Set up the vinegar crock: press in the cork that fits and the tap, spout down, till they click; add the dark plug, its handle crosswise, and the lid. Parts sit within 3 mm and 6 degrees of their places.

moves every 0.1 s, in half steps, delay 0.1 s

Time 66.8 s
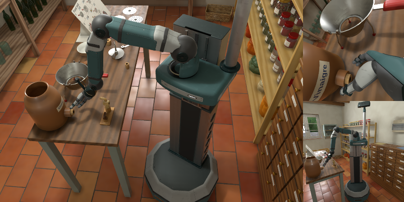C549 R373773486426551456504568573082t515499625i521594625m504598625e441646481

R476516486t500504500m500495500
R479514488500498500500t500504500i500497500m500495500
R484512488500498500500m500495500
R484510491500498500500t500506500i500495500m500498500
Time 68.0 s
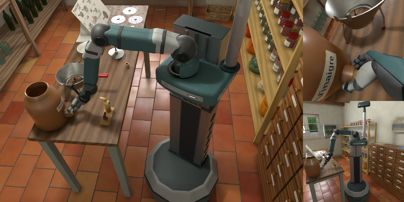C549 R366778482428551454502568573057t515510625i521582625m504583625e439651479

Rt500504500i500495500m500495500
Rt500504500i500495500m500495500
Rt500504500i500495500m500495500
Rt500504500i500501500m500495500
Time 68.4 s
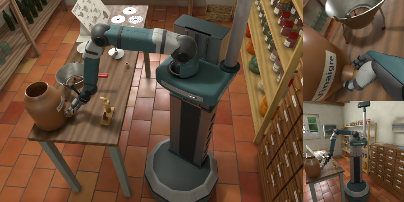C549 R366778482428551454502568573048t515514625i521577626m504577626e439651479

Rt500509499i500494499m500497499
Rt502524495i500484497m500493498
Rt503537489i499475494m500487496
Rt503539488i499474493m500486496
Rt503540487i499472492m500484496
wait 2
Rm500485495
R503500499t504539487i499473492
R509498496t503537488i499474493m501486496
R516498493t503536489i499475493
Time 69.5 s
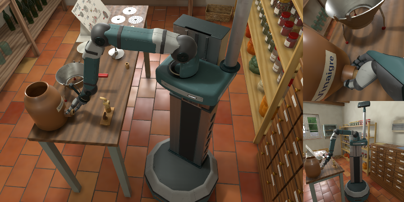C549 R367778482427551454502568573044t516517624i521576625m504576626e439651478

R521498492500498500500t502534489
R528498488t502534490
R530498488t501533490i499475493
R533498487t501533490i499476494m499487496
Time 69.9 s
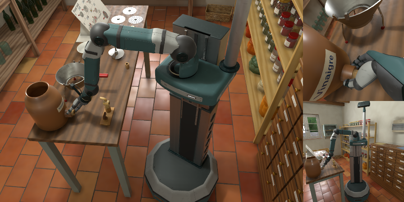C549 R368778480427551454501568573044t517517625i521576625m505576626e439650478

R536496486
R539496486499498497500t501532491i499477494
R538496483
R532498484t500531491
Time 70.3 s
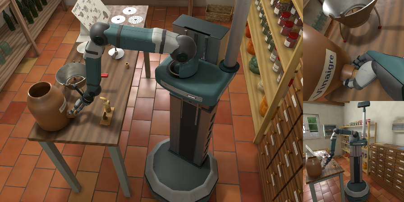C549 R372778479428551453501568573044t518518625i522577626m504576626e439649477

R520498489
R511498493
hold
hold
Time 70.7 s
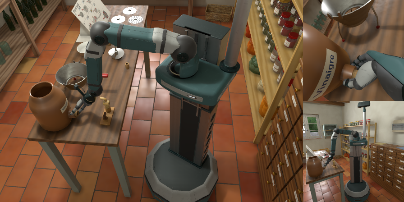C549 R374778479428552453501568573044t518518625i522577626m504576626e439649477

hold
hold
R502500497t500521495i499485497m500492498
R500500500t500505500i500496500m500498500
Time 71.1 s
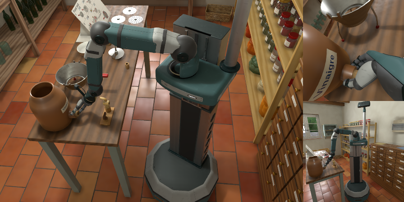C549 R374778479428552453501568573044t517517625i522577625m504576626e440649477

Rt500499500i500502500m500502500
R499500497t501498500i500504500m500504500
Rt500494500i500507500m500507500
Rt499485499i500515500m500514500
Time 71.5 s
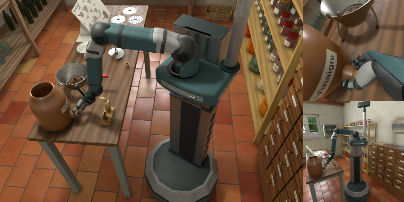C549 R374778479428552453501568573052t518513625i522581626m504580626e439649477

Rt498488500i500510500m500510500
Rt498495499i500504499
Rt499500500
R502498501t499502500
R507490504
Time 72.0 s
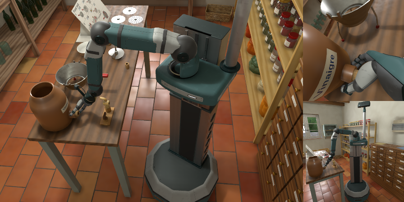C549 R374778479428552453501568573072t515503624i522590625m503590626e439649477

R514480511502502501500
R523468516
R530458520501504498500i499498501
R536448530501504487500t500501500i499499501m501498500
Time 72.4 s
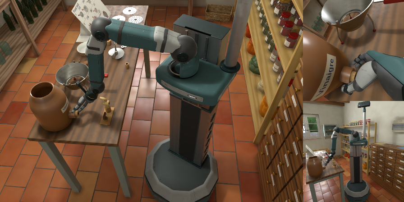C549 R378771482428552455502568574071t515504624i521589625m503590626e442642479

R544442540501502475500t500504500i500496500m501496499
R558438548500500468500t500510500i500493500m500497499
R575440551500500468500t500504500i500497500m500496500
R591454547500500472500t500505500i500497500
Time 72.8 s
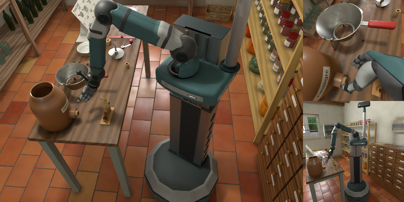C549 R391759492439566456517565574059t515511624i521584626m504586625e450624485

R602472539500500477500t501515498i500490499m500493499
R607498528501498487500t500501500i500499500m500499500
R603518514505496496500t500512498i500491499m500494499
R590532502507494504500t499497500i500499500m500496500
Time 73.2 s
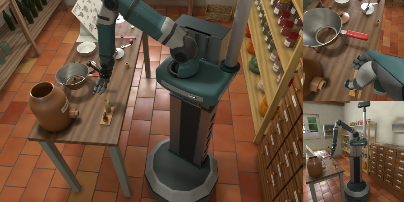C549 R413758498446572456522562575047t515518624i521578625m504581625e456617491

R570538495508494507500t500506500i500495500m500498500
R546536492506494506500t500497501i500501501m500497501
R527526493504496505500t501507499i500495499m500498500
R514514496502498504500t500497500i500501500m500497500
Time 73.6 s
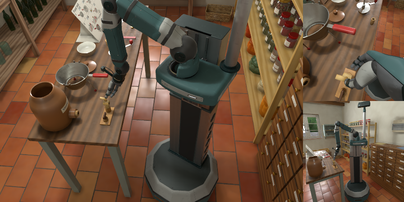C549 R424765496445571457516560579039t515521624i521574625m504577625e453623494

Rm500499500
hold
hold
R491508495499496497500
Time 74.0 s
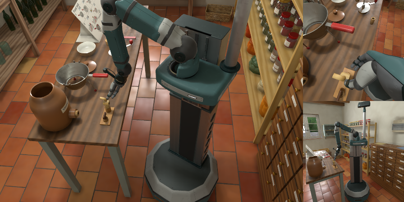C549 R425766496444571457515559579042t515519624i521575625m504576625e453624494

R483516490500492496500i500499500
R480522486499492497500t500505500i500497500m500499500
R483522485500494500500t500502500m500497500
R487520487500496500500t500508499i500495499
